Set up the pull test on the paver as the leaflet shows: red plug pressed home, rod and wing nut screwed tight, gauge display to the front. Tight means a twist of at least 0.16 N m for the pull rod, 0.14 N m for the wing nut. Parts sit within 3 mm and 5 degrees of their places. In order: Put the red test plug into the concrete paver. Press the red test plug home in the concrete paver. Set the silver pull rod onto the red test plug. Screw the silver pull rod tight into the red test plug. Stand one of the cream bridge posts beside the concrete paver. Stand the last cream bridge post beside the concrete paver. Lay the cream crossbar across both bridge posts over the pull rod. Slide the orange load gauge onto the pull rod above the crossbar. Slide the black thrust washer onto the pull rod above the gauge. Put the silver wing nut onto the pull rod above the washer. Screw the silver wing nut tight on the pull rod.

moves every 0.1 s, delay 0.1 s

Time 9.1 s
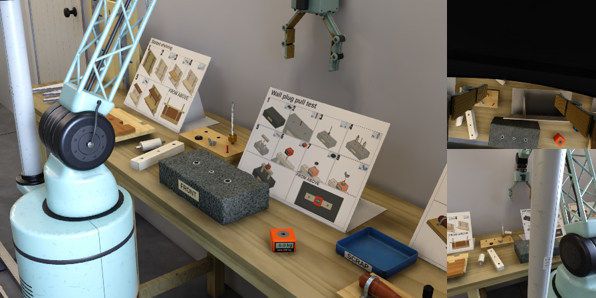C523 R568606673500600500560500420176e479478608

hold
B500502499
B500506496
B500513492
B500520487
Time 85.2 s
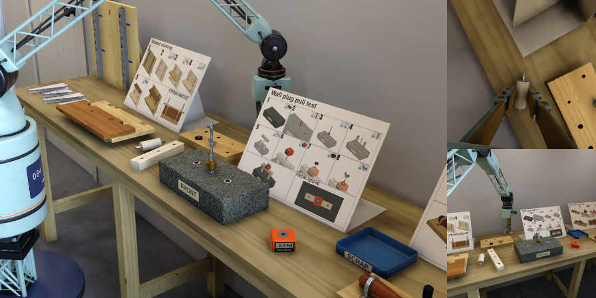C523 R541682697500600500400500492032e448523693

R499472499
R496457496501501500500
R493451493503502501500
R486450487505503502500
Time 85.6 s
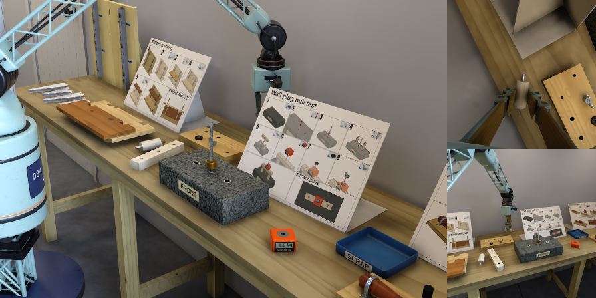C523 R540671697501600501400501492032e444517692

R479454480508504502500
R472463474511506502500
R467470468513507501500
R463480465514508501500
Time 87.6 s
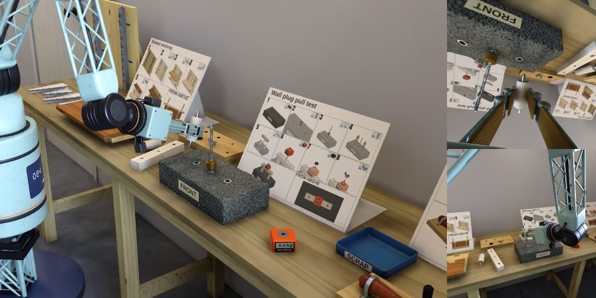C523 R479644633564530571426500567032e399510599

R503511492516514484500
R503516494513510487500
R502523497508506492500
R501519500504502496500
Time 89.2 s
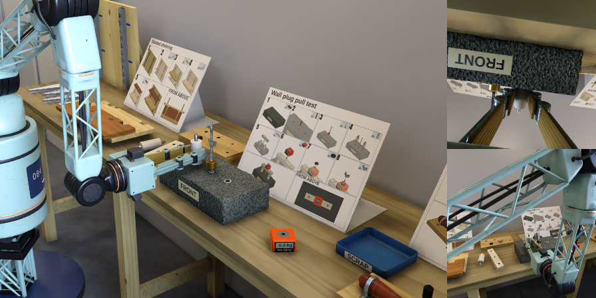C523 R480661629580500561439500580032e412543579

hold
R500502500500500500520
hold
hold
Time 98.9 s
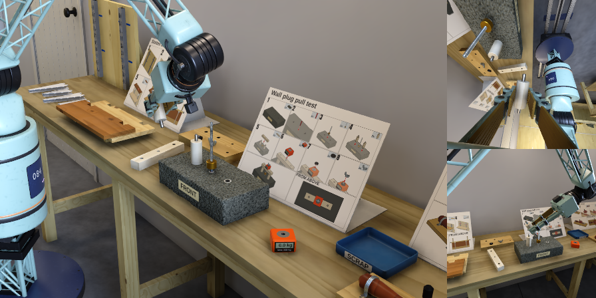C523 R462622616469556577407499463032e412512610

R551497477514524502500
R553500479515526501500
R552508482516528499500
R549519483518531497500
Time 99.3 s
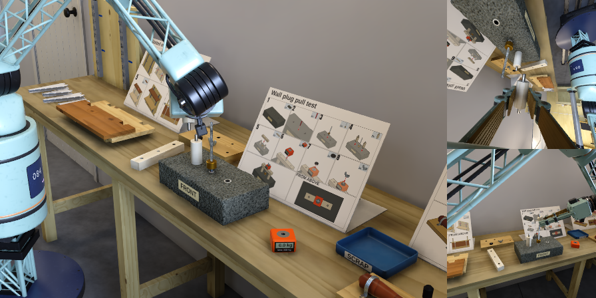C523 R484621606494540592400499494032e415528595

R542532484519534496500
R533542486518535495500
R523549490515533494500
R514552493512529494500
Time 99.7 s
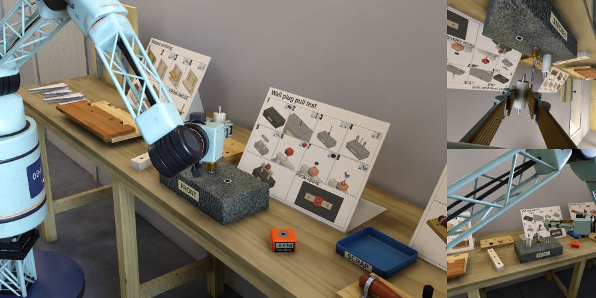C523 R499633601531516594405500531032e414538584

R507546496508521496500
R502535498504513498500
R500520500500506500500
R500508500
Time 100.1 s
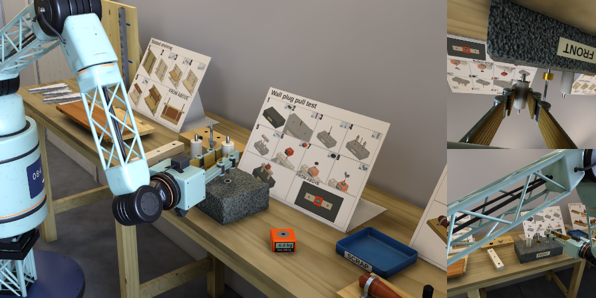C523 R503653599561499579421500561032e414551575

hold
hold
R500505500
R500510500
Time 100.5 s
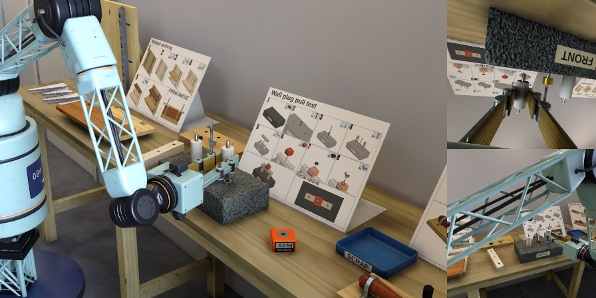C523 R503653599561501579421500561032e414550576

R501513500
R501512500
R500513500
R499511500
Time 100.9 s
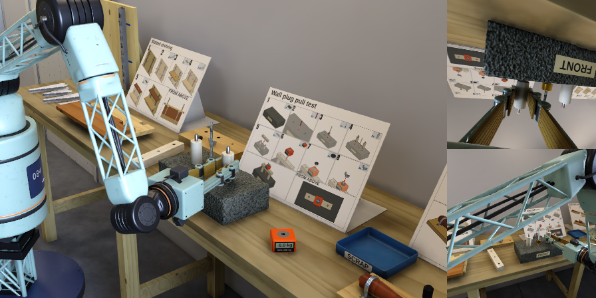C523 R503658599561500579421500561032e415554574

R500507500
hold
hold
R500501500500500500520
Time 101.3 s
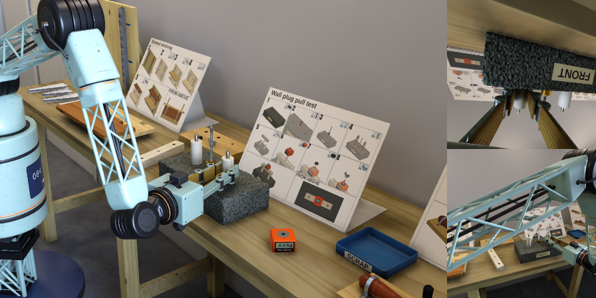C523 R503661599561500579421500561032e415556574

hold
hold
hold
hold
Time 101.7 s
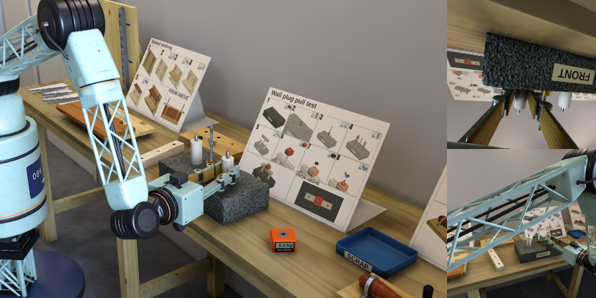C523 R503661599561500579421500561050e416557573

hold
hold
hold
R493498490
R486492481498500501500
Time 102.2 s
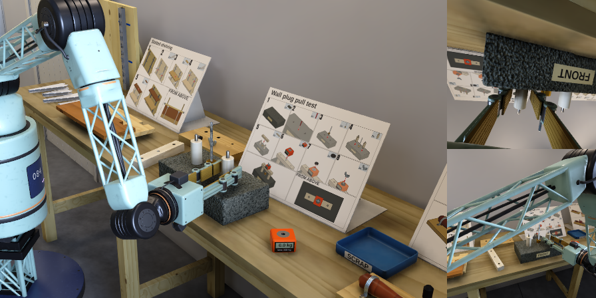C523 R503661599561500579421500561052e416556573

R484477479495500504500
R487464487491500507500
R488462498489500508500
R486466507488499509500
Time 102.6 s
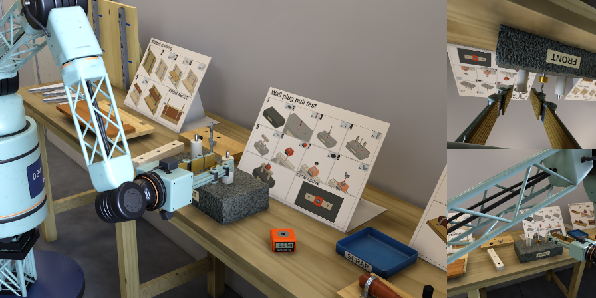C523 R497650591562511578421500562052e407545574

R483470513487499510516
R477477519487499510500
R470484524486499511500
R465492528486499511500
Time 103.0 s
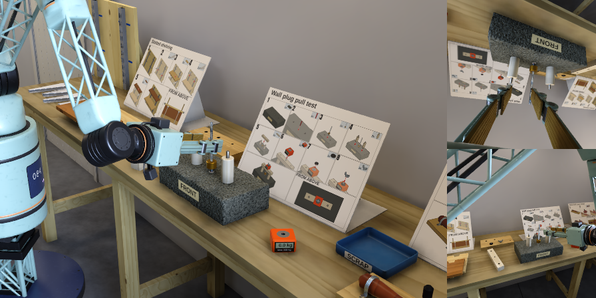C523 R488639598559532574422500562063e397519587

R460497533486498512500
R460502536485498512500
R462502540485498512500
R465502543485498513500
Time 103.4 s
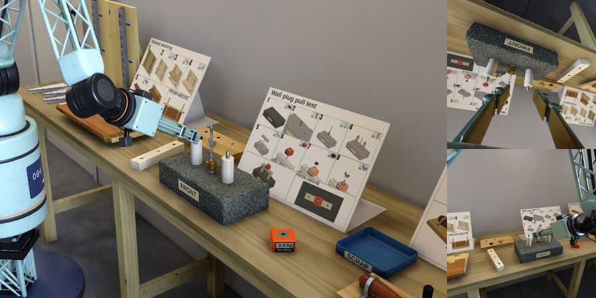C523 R470638615553557563423502563068e383491611

R468502546486498514500
R472502549486498514500
R476502550486498513500
R481502549486498512500
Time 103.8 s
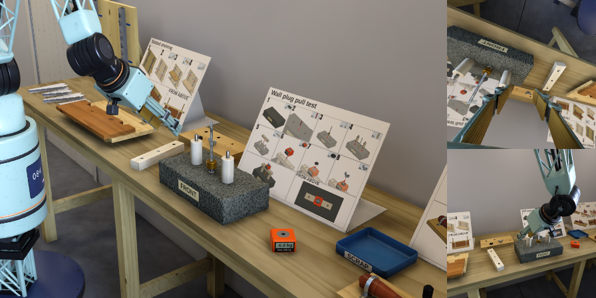C523 R459639632543574551423501564068e376479630

R485502547488498511500
R489502545489498510500
R492503542490499509500
R493503539491499508500
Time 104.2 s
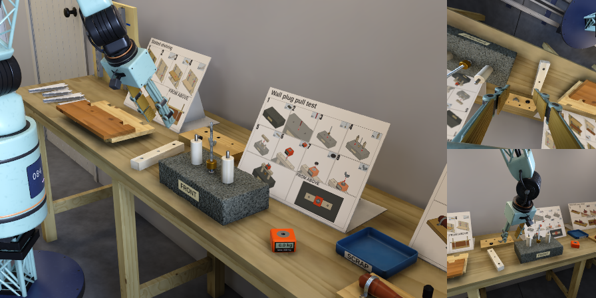C523 R453640652531588537422501563068e370470653

R493506537492499508500
R494511534491500509500
R495515532491500509500
R496520528491500508500
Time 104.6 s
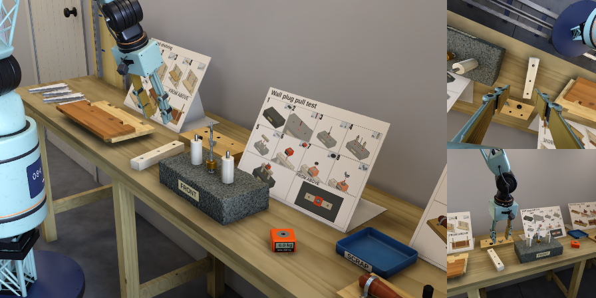C523 R450645670518596522422500563068e370467671

R496526523490500508500
R497532518490500509500
R498536513490500509500
R499534508491500507500
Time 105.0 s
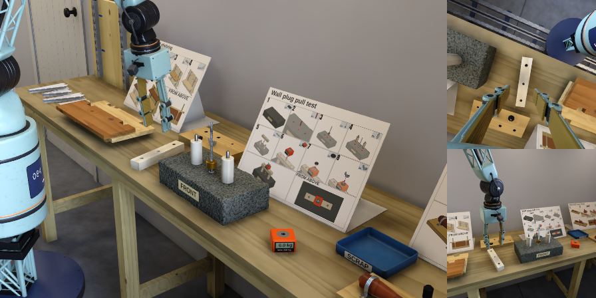C523 R449656677507599509422500563068e380470677

R499528504493500505500
R499516501
R500506501499500501500
hold
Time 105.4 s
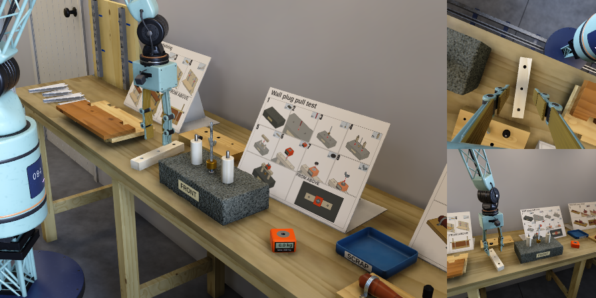C523 R448666679500600500422500563068e394477682

hold
R499510499
R500520500
R501525500
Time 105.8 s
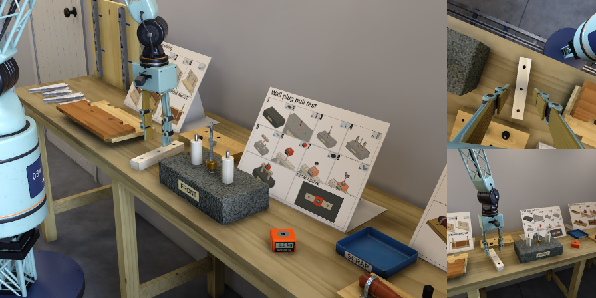C523 R448669679500600500422500562068e396477682

R500522500
R500520500
R500516500
R500511500
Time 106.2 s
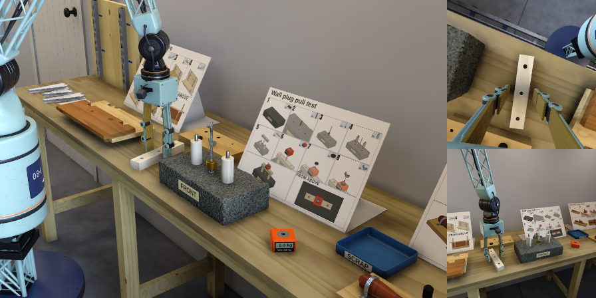C523 R449679679499600500422499563068e406483681

R499507500
hold
R500501500
R500500500
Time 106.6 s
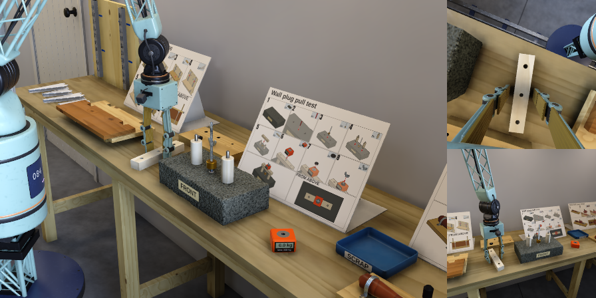C523 R448681679500600500422500562068e409485681

R500500500500500500460
R500499500500500499460
R500500500500500499460
R500500500500500500460
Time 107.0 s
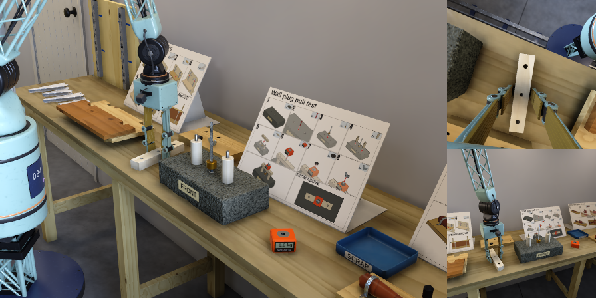C523 R448681679500600500422500562048e409485681

R500500500500500500460
hold
R500500500
hold
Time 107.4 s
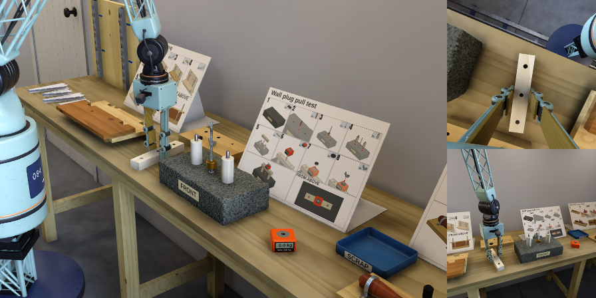C523 R448681679501600500422500562039e409485681

hold
hold
R500488500500499500500
R500474498500496500500
R500461492500489500500
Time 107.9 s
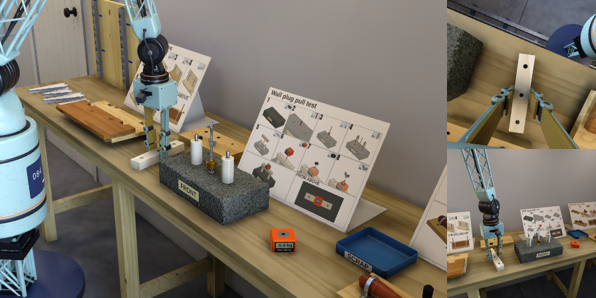C523 R449680679501600500422500562039e407484681

R503456484500484501500
R504456474500482501500
R506461466499482501500
R507467459499482501500
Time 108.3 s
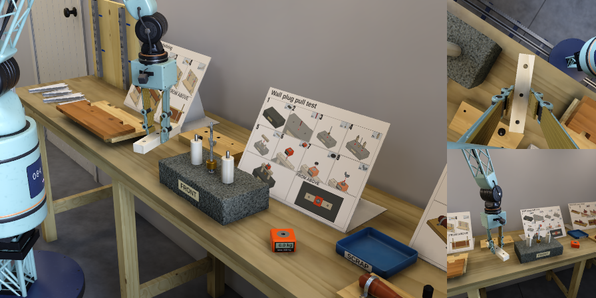C523 R449662672501600501410501544039e390475678

R508471456499483501500
R510473455498484500500
R513474456498484500500
R517473457497483501500
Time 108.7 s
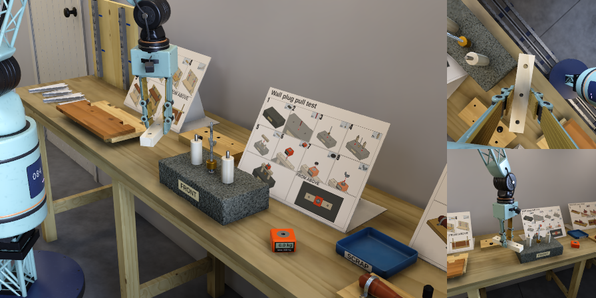C523 R453648654501600502402500519039e381471671

R521473458498483501500
R526472462498483500500
R530472465498483500500
R533473469498483500500
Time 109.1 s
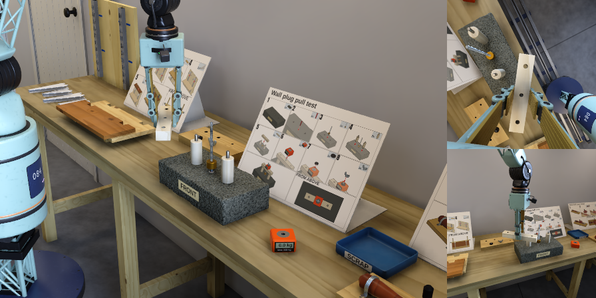C523 R461636637500600502400500493039e379471665

R537474471498483499500
R539475474499483499500
R542476477499483499500
R544481478499481499500
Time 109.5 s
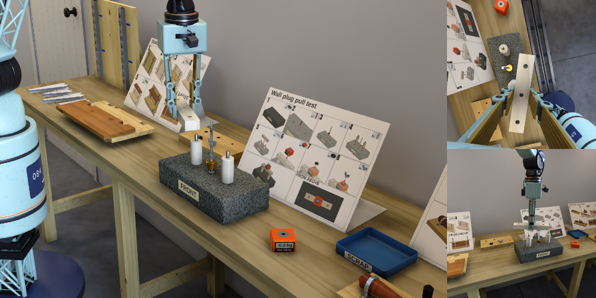C523 R476624624499600501405500468039e385474660

R543489479499479499500
R530504485499483499500
R515516493499489498500
R505514498
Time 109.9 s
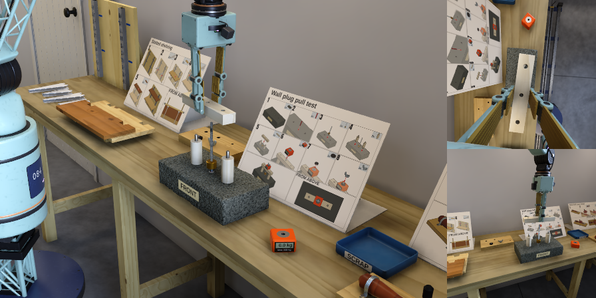C523 R492619616498600501418499443039e396481655

hold
hold
hold
hold
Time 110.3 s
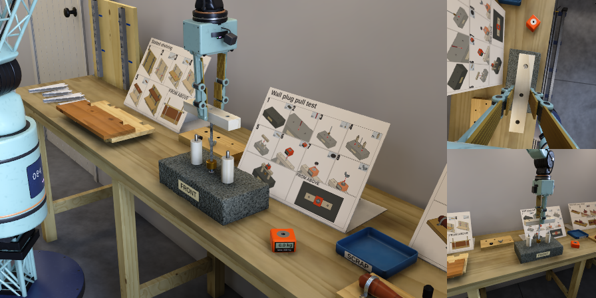C523 R493622615501600500420500440039e397481655

hold
R501505500
R501512500
R501520500
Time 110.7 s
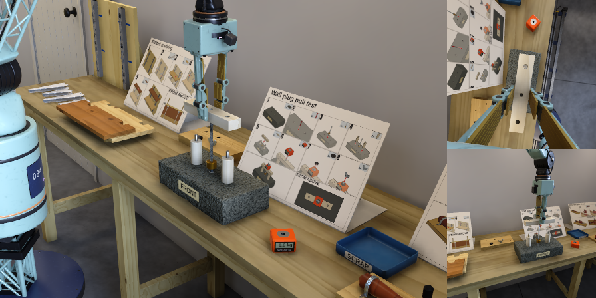C523 R493623615500600500420500440039e397482654

R500525500
R500529500
R500530500
R500525500
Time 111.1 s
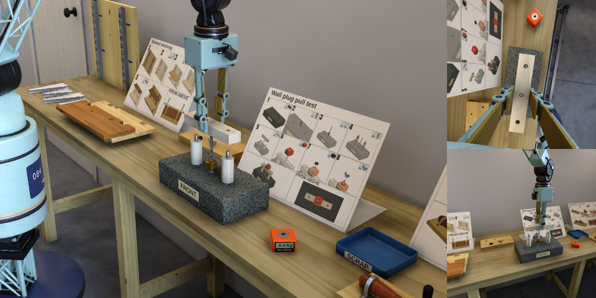C523 R493634615500600500420500440039e402485653

R499518500
R499514500
R500513500
hold
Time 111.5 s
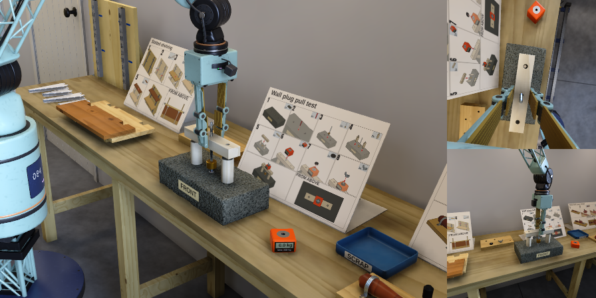C523 R493644615500600500420500440039e406488651

R500502500
hold
hold
hold
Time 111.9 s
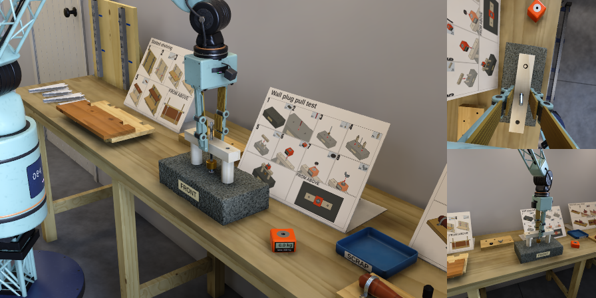C523 R493645615500600500420500440039e406488651

R500500500500500500518
hold
hold
hold
hold
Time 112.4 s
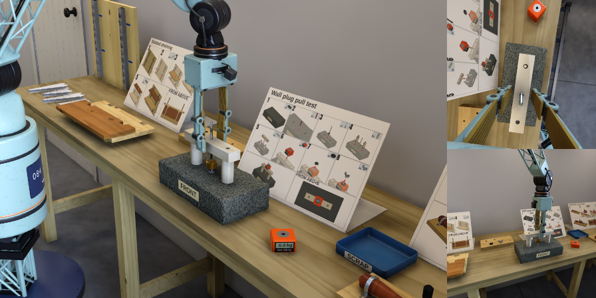C523 R493645615500600500420500440058e406489651

hold
R500488500
R500475500
R500466500
R501467499500500501528
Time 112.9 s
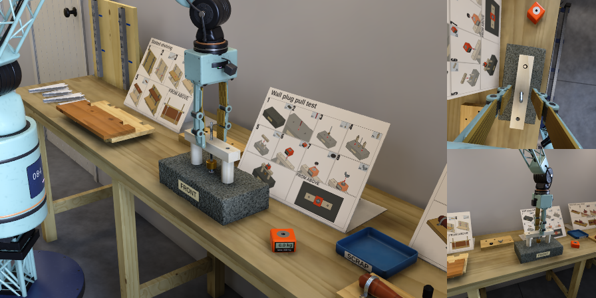C523 R493640615501600500420500440058e404487652

R505468493500502501500
R511473484500505500500
R520489470501509500500
R527505459501511501500
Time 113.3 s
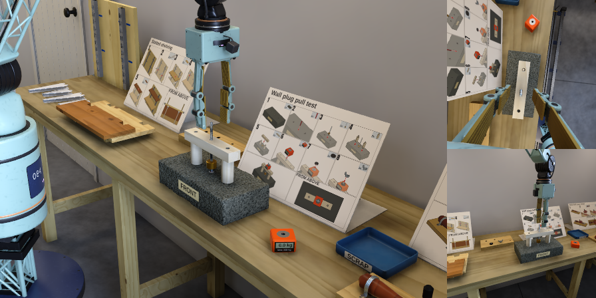C523 R495626612501600500418500442072e400484652

R531516454500510501500
R531518455499510500500
R530519454499510499500
R530522454499509499500
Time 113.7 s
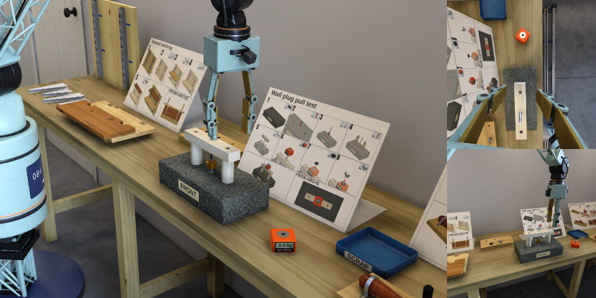C523 R507629594499600501410499456086e412496641

R530522455499509498500
R530522456498509498500
R529524455498510498500
R530526456498510498500
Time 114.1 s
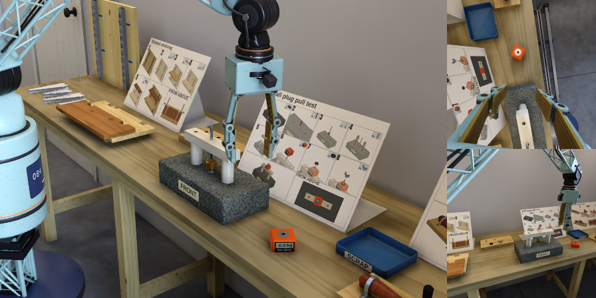C523 R520638575498600502405499468086e424512628

R529528457498510498500
R527532459498510498500
R524537462498510498500
R522541468498510498500
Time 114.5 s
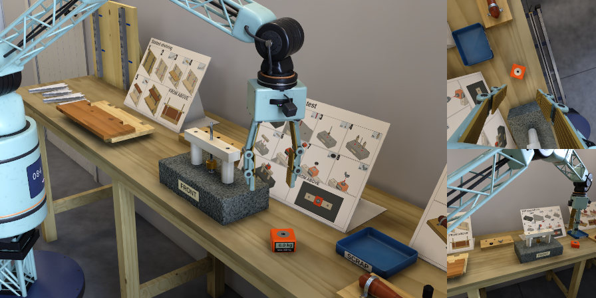C523 R533651555498600502401499485086e438540612

R515539479498508498500
R507532488498506498500
R503517495
R501507498
